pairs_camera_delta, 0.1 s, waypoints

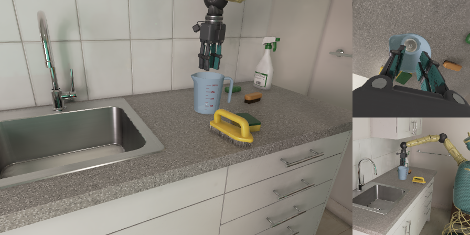R 127 -204 914, -5 91 42, 82 -21 54, 38. Camera 1271, 3 -92 -40

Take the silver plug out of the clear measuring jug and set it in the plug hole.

position x=-3 y=+49 z=+22 rotation rx=-0.1 ry=+0.3 rz=+0.2
